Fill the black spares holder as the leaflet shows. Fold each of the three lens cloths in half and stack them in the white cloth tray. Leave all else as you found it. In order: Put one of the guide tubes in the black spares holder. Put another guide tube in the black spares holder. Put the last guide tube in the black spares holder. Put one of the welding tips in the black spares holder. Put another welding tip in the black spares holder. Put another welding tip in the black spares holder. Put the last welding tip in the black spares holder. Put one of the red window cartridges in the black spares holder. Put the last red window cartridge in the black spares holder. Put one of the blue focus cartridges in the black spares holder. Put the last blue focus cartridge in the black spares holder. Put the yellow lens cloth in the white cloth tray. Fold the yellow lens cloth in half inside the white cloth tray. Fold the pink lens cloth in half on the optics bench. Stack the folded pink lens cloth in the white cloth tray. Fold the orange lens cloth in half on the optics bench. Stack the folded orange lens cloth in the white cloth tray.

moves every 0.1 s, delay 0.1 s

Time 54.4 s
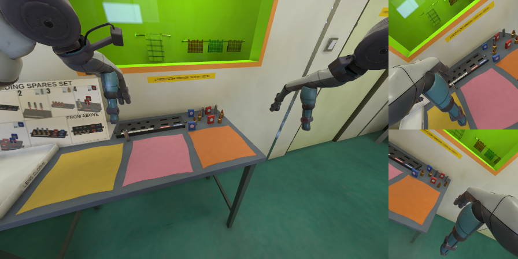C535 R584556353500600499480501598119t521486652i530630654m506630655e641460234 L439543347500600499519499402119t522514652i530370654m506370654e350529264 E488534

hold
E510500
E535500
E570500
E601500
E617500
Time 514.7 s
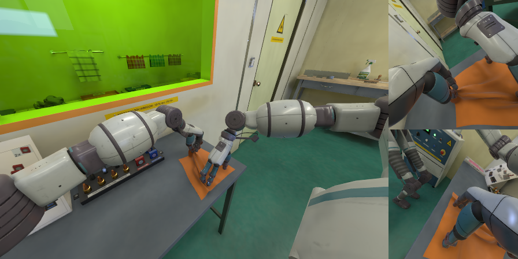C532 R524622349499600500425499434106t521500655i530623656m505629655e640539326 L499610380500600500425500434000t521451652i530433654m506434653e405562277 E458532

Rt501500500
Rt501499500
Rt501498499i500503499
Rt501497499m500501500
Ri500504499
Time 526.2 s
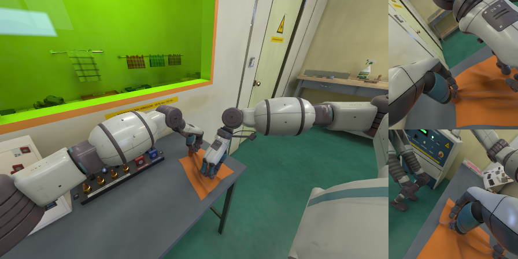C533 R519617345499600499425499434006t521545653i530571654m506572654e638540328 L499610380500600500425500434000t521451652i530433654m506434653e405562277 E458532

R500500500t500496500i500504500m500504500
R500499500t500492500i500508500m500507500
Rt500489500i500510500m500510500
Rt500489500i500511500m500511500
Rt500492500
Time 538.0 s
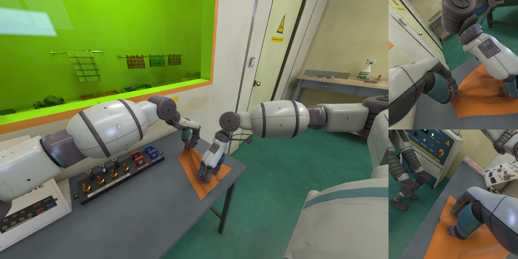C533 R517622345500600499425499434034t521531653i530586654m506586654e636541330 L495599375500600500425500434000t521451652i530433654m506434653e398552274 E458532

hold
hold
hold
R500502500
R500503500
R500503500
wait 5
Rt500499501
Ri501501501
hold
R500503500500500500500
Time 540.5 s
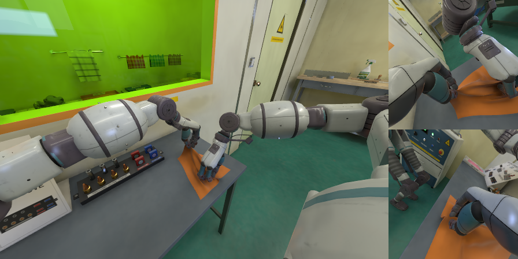C533 R517622345500600499425499434002t523551649i529571652m506576653e636541330 L495599375500600500425500434000t521451652i530433654m506434653e398552274 E458532

Rt500499501i500499500m500500501
Rt500497501i500500501
R500503501t499496502i500501501
Rt499495502i501502501m500501501
Rt499495502i501503501
hold
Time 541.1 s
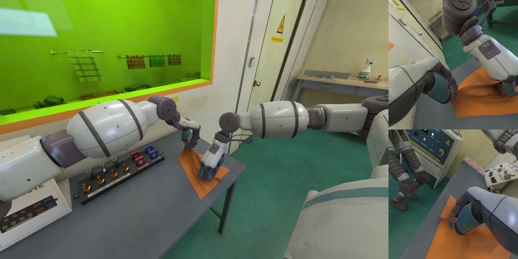C532 R517622346500600499425500434004t523548651i530571653m506575653e636541330 L495599375500600500425500434000t521451652i530433654m506434653e398552274 E458532

Rt499495502i500503502
Rt499494502i500504502m500501501
R501503500t499497501i500502501m500500501
R501503500t500502500i500499500m500498500
R501502500
Rm500497499
R500502500t500503499i500498500
Rm500498500
hold
R501501500
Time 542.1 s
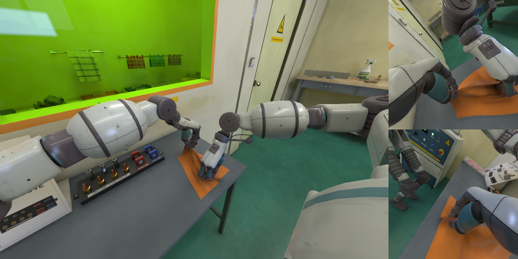C532 R517622345500600499425500434001t522549651i530569653m506572653e636541330 L495599375500600500425500434000t521451652i530433654m506434653e398552274 E458532

Ri500498500m500499500
hold
R500502500t500502499i500497499
Rt500503500m500499500
hold
R501501501
Ri500497499m500499499
Rt500504499i500496499m500498499
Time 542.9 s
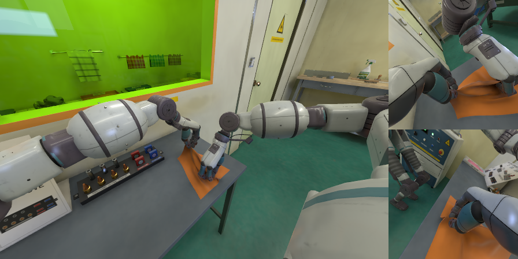C533 R517622346500600499425500434000t522550652i530570654m506570653e636541330 L495599375500600500425500434000t521451652i530433654m506434653e398552274 E458532

hold
Rt500503499m500499500
Rm500499500
hold
Rt500504499
hold
R500500500
R500498500
R500495500
R500493500m500499500
R500494499
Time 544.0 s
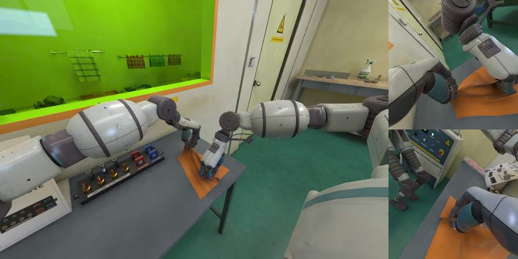C533 R517621345500600499425500434000t522550652i530569654m506570653e636541330 L495599375500600500425500434000t521451652i530433654m506434653e398552274 E458532

R500495499i500495499
R500494500m500499500
R500491500
R501489499t500505499m500499500
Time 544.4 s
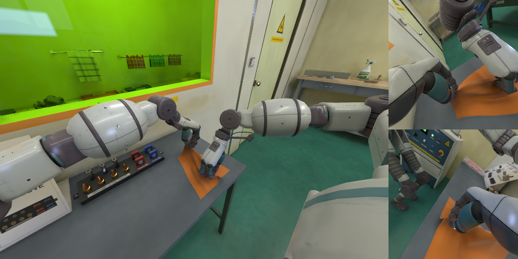C533 R517618345500600500425500434000t522550652i530569654m506569654e637540329 L495599375500600500425500434000t521451652i530433654m506434653e398552274 E458532

R501486499
R501485499
R500484499i499494498m500498499
R500484499t500506498 L500499500
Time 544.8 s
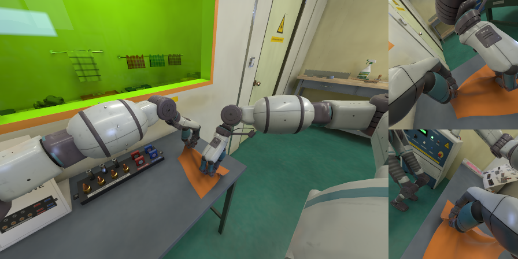C533 R518614345500600500425500434000t522550653i530569654m506569654e638539328 L495599375500600500425500434000t521451652i530433654m506434653e398552274 E458532

R501483499 L500498500
R501483499m500499500 L500495500
R501483499 L499494499
R501484499 L499492499
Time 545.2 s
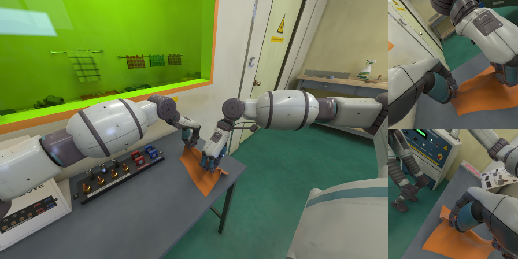C533 R518607345500600500425500434000t522550653i529569654m506567653e639538327 L495598375500600500425500434000t521451652i530433654m506434653e398552274 E458532

R500484499 L498491499
R500484499 L499489500
R501484498 L499489500
R501484498 L499489499
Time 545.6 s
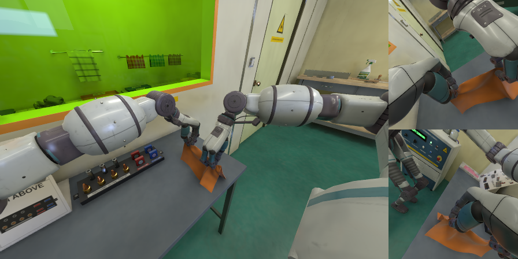C533 R518600344500600500425500434000t522550653i529569654m506567653e639538327 L494595375500600500425500434000t521451652i530433654m506434653e398550274 E458532

R501483499 L499489499
R500484499500501500500 L498489499
R500485499 L498489500
R500488499 L499491500
